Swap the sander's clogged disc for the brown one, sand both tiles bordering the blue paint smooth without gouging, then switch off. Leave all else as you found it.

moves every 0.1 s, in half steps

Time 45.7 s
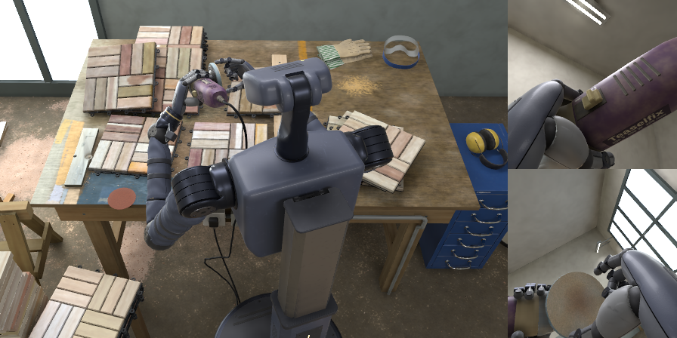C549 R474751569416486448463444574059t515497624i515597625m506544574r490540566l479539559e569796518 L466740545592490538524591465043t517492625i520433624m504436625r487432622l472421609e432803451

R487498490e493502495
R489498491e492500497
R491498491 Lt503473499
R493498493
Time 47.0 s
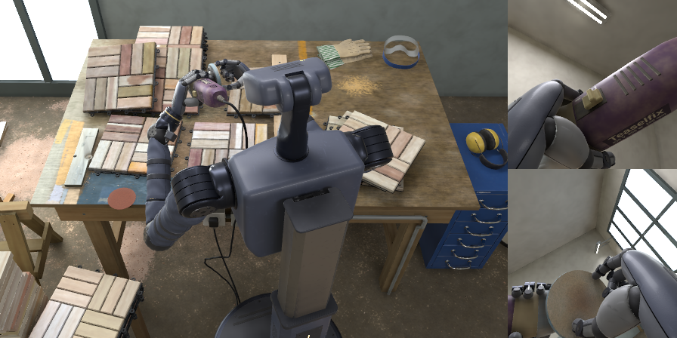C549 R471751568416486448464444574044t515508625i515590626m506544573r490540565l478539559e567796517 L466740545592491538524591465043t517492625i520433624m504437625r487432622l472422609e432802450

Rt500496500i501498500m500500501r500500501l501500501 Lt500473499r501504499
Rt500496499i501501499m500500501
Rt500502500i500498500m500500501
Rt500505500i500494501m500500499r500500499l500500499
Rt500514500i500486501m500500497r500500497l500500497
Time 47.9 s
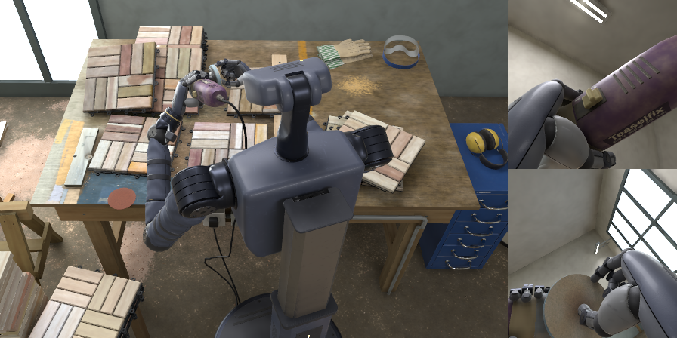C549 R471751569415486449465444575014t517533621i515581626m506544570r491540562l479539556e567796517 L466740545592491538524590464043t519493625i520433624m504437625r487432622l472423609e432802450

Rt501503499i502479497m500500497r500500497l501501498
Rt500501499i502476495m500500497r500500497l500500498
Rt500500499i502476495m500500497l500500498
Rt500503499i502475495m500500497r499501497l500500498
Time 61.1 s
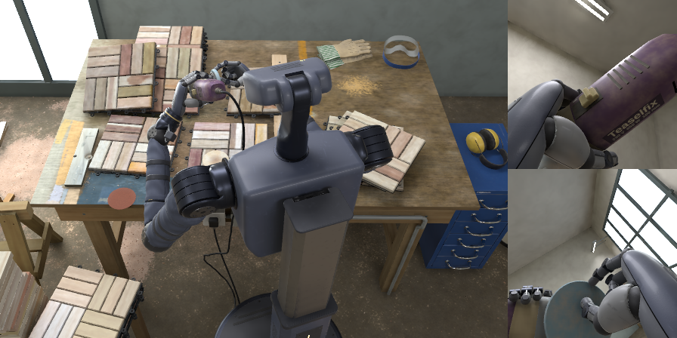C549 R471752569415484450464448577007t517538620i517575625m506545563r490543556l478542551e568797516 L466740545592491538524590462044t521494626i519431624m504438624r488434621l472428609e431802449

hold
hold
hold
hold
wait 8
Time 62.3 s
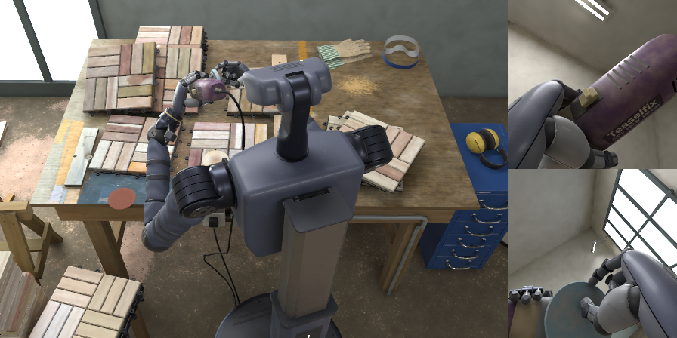C549 R471752569415484450464448577007t517538620i517574625m506545563r490543556l478542551e568797516 L466741545592492538524590462045t521494626i519431624m504438624r488434621l472428609e431802449

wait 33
Rt500498501i501482496m500500501r500500501
Rt499485505i500495500m500499504r500500503l501499503
Rt498471505i498514501m500498508r500498508l501498507
Rt498464503i498522500m500500507r500498505l500498505
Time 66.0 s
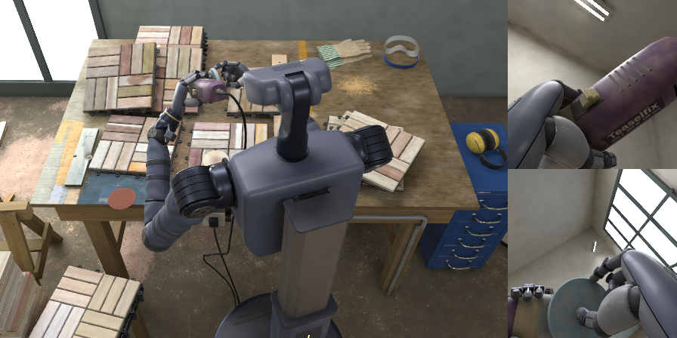C549 R471752568415485449463448577030t516519625i516585626m506543568r490542561l479540555e568797516 L466740545592491538524590463045t517494626i519431624m504437624r488433622l473426609e431802449

Rt499471500i498520498m500500506l500499503
Ri499515498m500500505r500500502l500500502
Ri499510498 Lt504472499r500503499l499504501
Ri500506499r500500502
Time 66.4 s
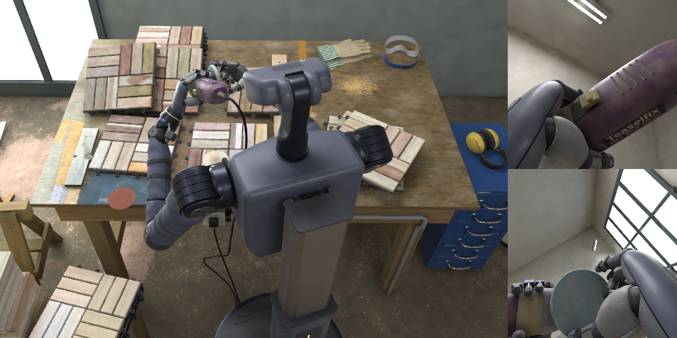C549 R471752567416485448462448577062t515496624i514603624m506543574r490541564l479539558e568797516 L466740545592490538524591465044t516493625i520431624m504437624r488433622l472424609e432802451

Rt500499500i500497500r500500502l500500502
R506498499i501495501
R512498501
R516498504i500497501r500499501
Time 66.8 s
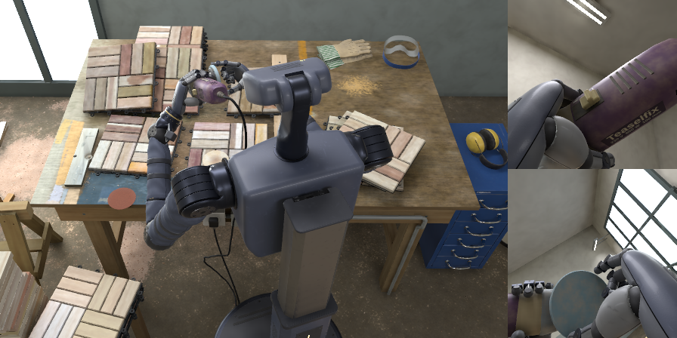C549 R472752568416485448462448577061t515496624i515599625m506543574r490541565l478539559e569797516 L466740545592490538524591465044t516493625i520431624m504437624r488433622l472425609e432802451

R520498504 Lt504472499r500503499l500503500
R519498506i500499500
R518498504
hold
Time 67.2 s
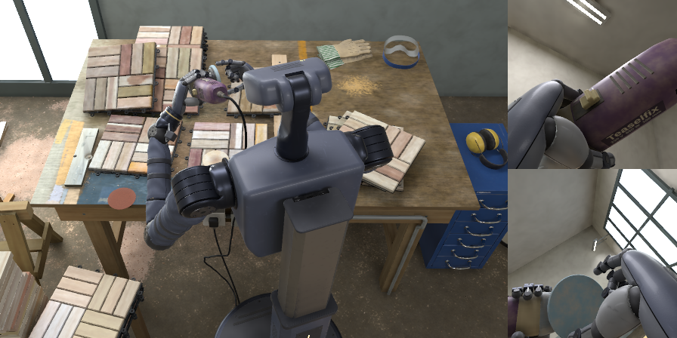C549 R476753570416485448462448577060t515496624i515598625m506543574r490540566l478539560e571797517 L466740545592490538524591465044t517493626i520431624m504437624r488433621l472425609e432802451

hold
hold
hold
R520496498501502492500t500498500i500502500e535492510
R542496503500504482500 Lt505472499
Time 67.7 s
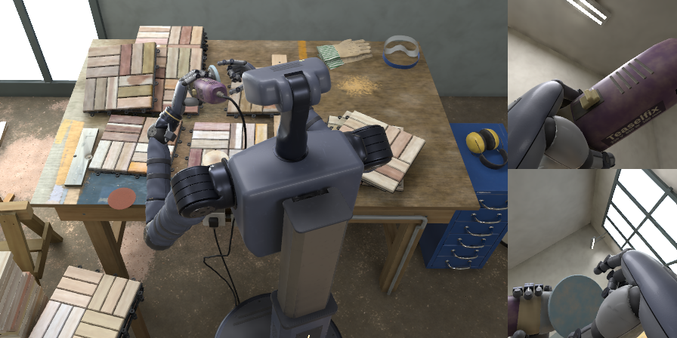C549 R478752570415489449461450577062t515495624i515599625m506543574r490540566l478539560e574796517 L466740545592490538524591465044t517493626i520431624m504437624r488433621l472425609e432802451

R564496505501506474500
R578496505502506470500
R582494506500506466500
R580494505500508464500
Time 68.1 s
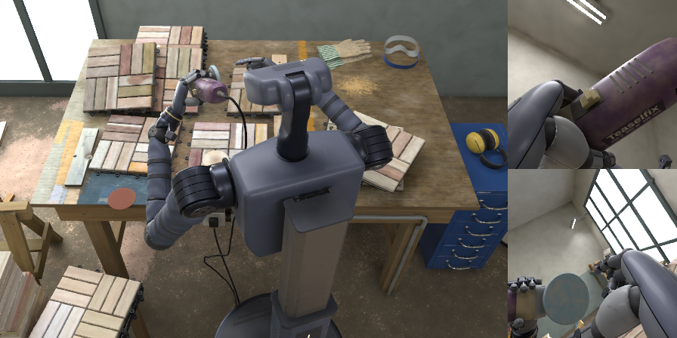C549 R494753572412510454454460579063t515494624i515600625m506543574r490540566l478539560e597788522 L466740545592490538524591465044t518493626i520431624m504437624r488433621l472425609e432802451

R578496505502508466500e607428513
R578496505502506466500e596424507
R578494507500506466500
R578494507500506466500
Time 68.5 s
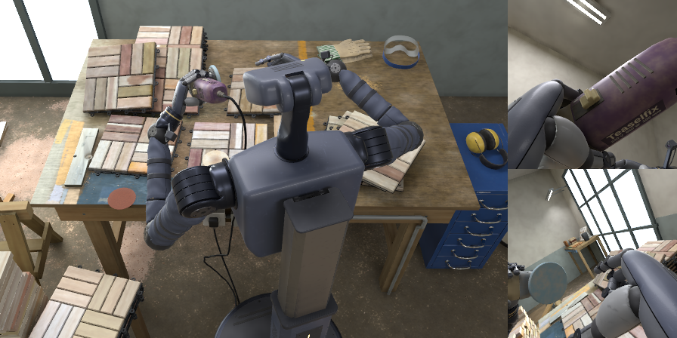C549 R511753575415533459449473582063t515494624i515600625m506543574r490540566l478539560e618772523 L466740545592490538524591465044t518493626i520431624m504437624r488433621l472425609e432803451

R578496505502506464500
R578496505502506464500
R578496507500508466500
R576496507500508466500
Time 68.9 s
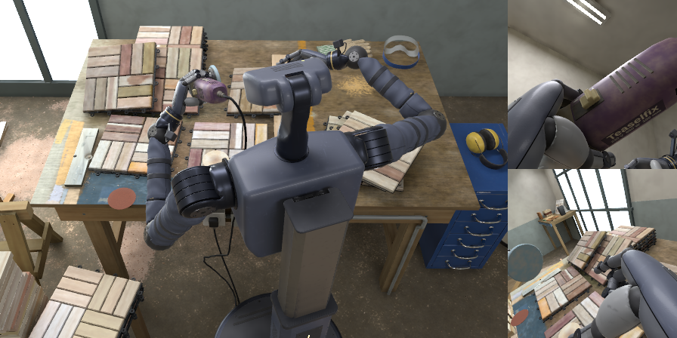C549 R529754577425555464449486585063t515494624i515600625m506543574r490540566l478539560e631757520 L466740545592490538524591465044t518493626i520431624m504437624r488433621l472425609e432803451

R570500504500506464500
R560508503502506464500
R528528499502508468500
R493550491501510472500
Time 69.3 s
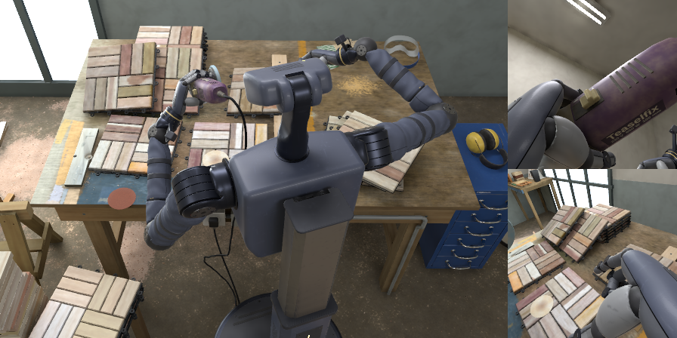C549 R539759578439573468452499588063t515494624i515600625m506543574r490540566l478539560e636749518 L466740545592490538524591465044t518493626i520431624m504437624r488433621l472425609e432803451

R457562485502508480500
R434566482503506490500 Lt505472498l501503500
R424568481503506494500
R424566481503506494500
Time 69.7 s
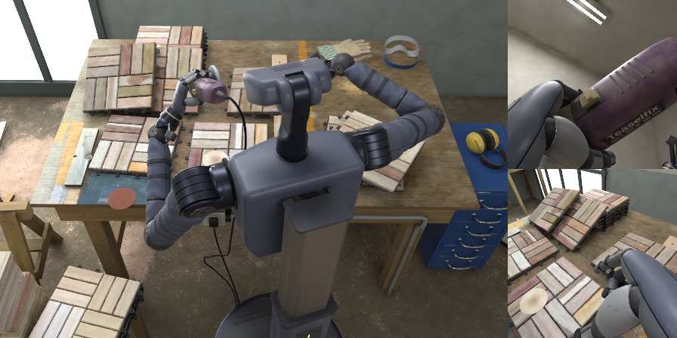C549 R524774575444578472457501590063t515494624i515600625m506543574r490540566l478539560e630755523 L466740545592490538524591465043t518492625i520431624m504437624r488433621l473425609e432803451

R424566481503506494500
R424566481503506494500e449542524
R424566481503506494500
R426566481505506495500
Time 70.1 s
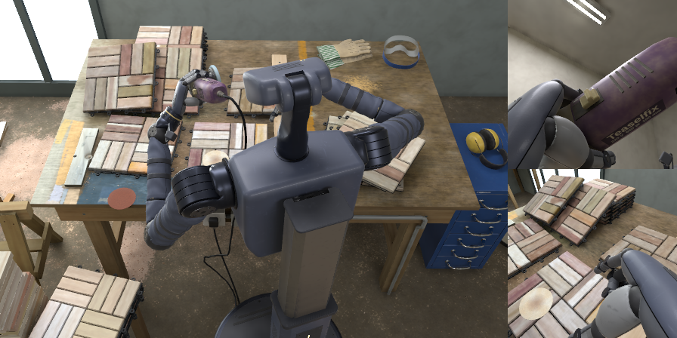C549 R507790571446581475460502592063t515494624i515600625m506543574r490540566l478539560e618764528 L466740545592490538524591465043t518492625i520431624m504437624r488433621l473425609e432802451

R426568481503506494500
R426566481503506494500
R424566481503506494500
R424564479502506496500
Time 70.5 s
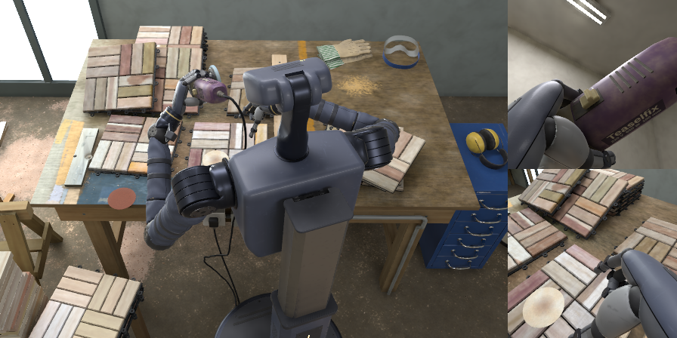C549 R490805568449583479464502593063t515494624i515600625m506543574r490540566l478539560e602776530 L466740545592490538524591465043t518492625i520431624m504437624r488433621l473425609e432802451

R422562477502506496500
R422560477502504496500
R420554475502504498500e423534491
R423550471e427528489
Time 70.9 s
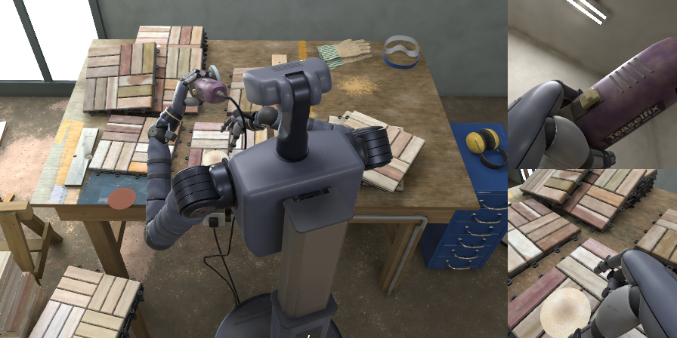C549 R472818563450585481467502594063t515494624i515600625m506543574r490540566l478539560e585785528 L466740545592490538524591465043t518492625i520431624m504437624r488433621l473425609e432802451

R441536475502500500500
R462522483
R483510492
hold
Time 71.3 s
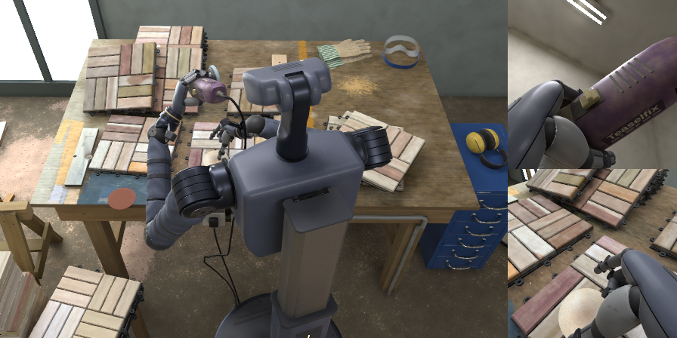C549 R465823560450585481467502594063t515494624i515600625m506543574r490540566l478539560e576789526 L466740545592490538524591465043t518492625i520431624m504437624r488433621l473425609e432802451

R502498498
hold
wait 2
R502516498t500503501i500496501
R502536500t500508502i500492502m500500498r500500498l501500498
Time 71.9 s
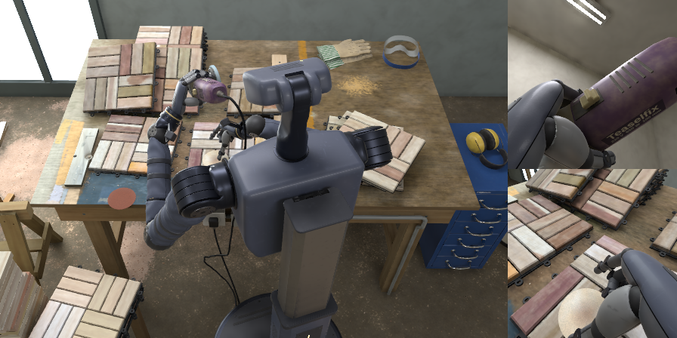C549 R465825560450585481467501594062t515494624i515599625m506543574r490540566l478539560e576789526 L466740545592490538524591465043t518492625i520431624m504437624r488433621l473425609e432802451

R502546500t500503501i500497501m500501500r499500500l501500500
R500548498t500505501i500495501m500500498r500500499l500500499
R500542498t500505500i500495500m500500497r500500497l500500497
R502532498r500500497l501500497
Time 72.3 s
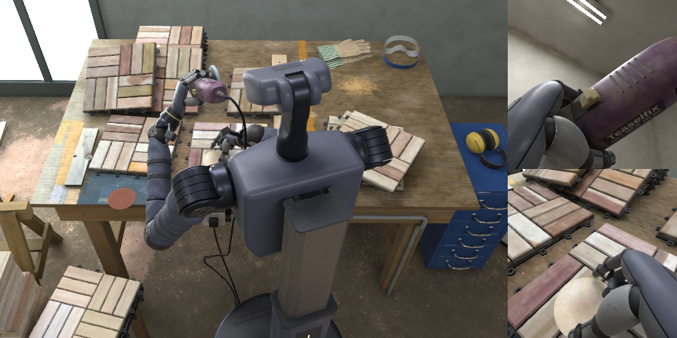C549 R465835560450585481467502594052t515501626i515592627m506543572r490540564l479539558e575792523 L466740545592490538524591465043t518492625i520431624m504437624r488433621l473425609e432802451

R502520498i500497500m500500497r500500497
R502510498t500493499i500507499m500500503r500500503l500500503
R502508496i500509498m500500504r500501503l500500502
Rt499492498i499510498r500501503
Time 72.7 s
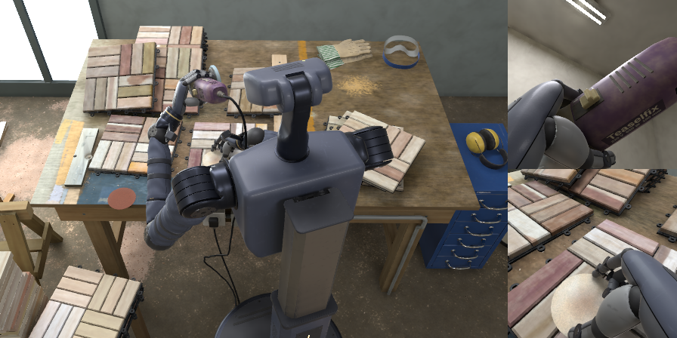C549 R465838560450585482467501594055t516499625i516594626m506543573r490540565l479539558e575793522 L466740545592490538524591465043t518492625i520431624m504437624r488433621l473425609e432802451

R500504498t499497499i499503499l500500501
Rt499504500i499495501m500500499
Rt500510501i500489501m500500497r500500497l500500498
hold
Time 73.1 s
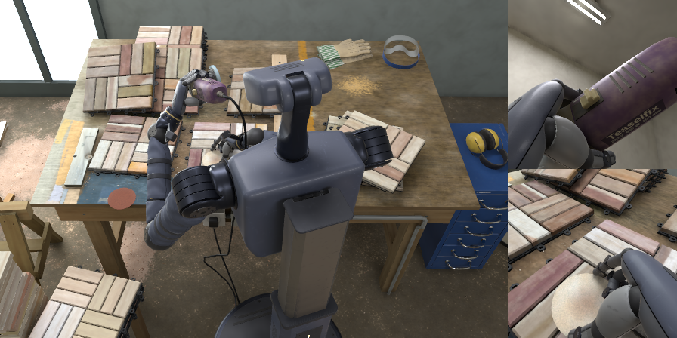C549 R465838561450585482467501594053t516501625i516594626m506543572r490541564l479539558e574793522 L466740545592490538524591465043t518492625i520431624m504437624r488433621l473425609e432802451

Ri500491501m500500497l501501497
Rt499506500i499492500m500500497r500500497l501501498
Rt499506500m500500497l501501498
Rm500500497r500500497l500500498
Rt499508500i499492500m500500497r500500497l500500498
Ri500491500m500500497l500500498 Lt503474499
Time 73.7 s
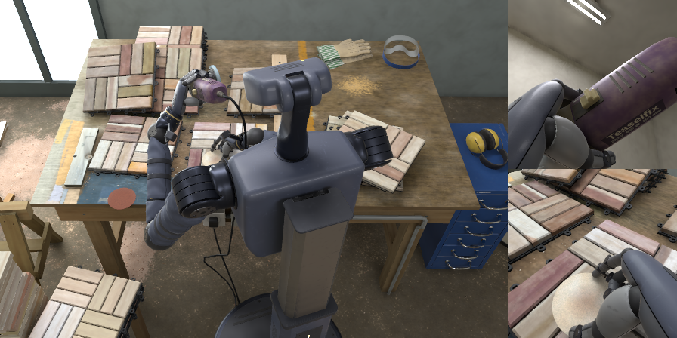C549 R464838561450585482467501594051t516502625i516592626m507544567r490541560l479540554e574793522 L466740545592490538524591465043t518492625i520431624m504437624r488433621l473425609e432802451

Rm500500497r500501497l500501498
R502504496500502498500
Rt500509500i500490500m500501498l500501498
R502502496t499509500r499501499
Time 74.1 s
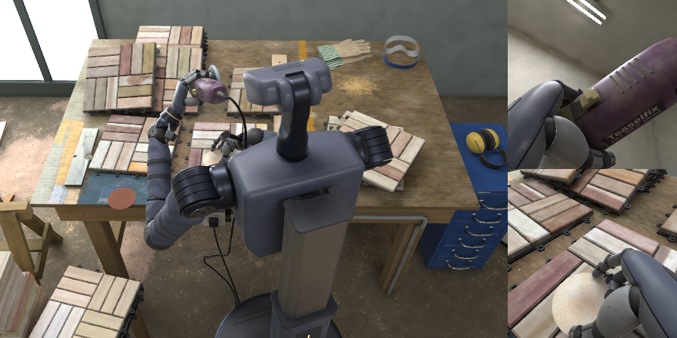C549 R465838561450585482468501595051t516502625i516592625m507544564r491541557l479541552e574793522 L466740545592490538524591465044t518492626i520431624m504437624r488433621l473425609e432802451

R502496496
R502488498
R502478498e505490511
R502472498
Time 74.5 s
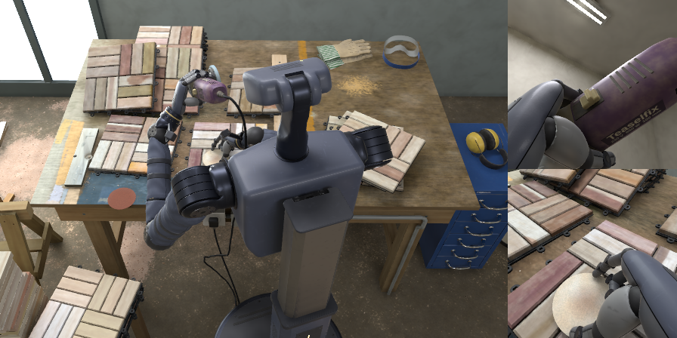C549 R465836560450585482468501595052t515502624i516592625m507545563r490542556l478542551e575792523 L466740545592490538524591465044t518492626i520431624m504437624r488433621l473425609e432802451

R502464498
R500454498t501510501i500490501m500501499r500501499 L502494496
R500446498
R500446498
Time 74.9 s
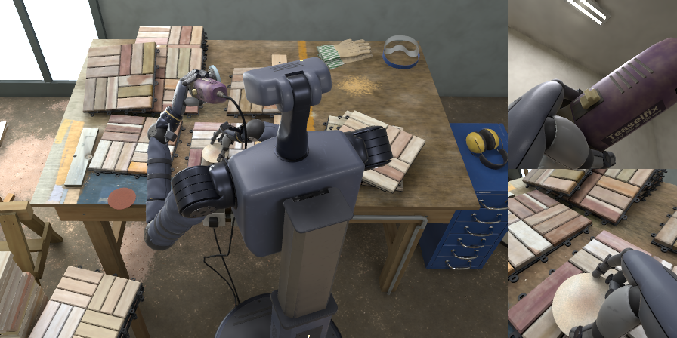C549 R465827560450585482468501595052t515502625i516591625m506545563r490543556l478542551e575790525 L466740545592490538524591465044t518492626i520431624m504437624r488433621l473425609e432802451

R500466498
R502488496 Lt505473498
hold
hold
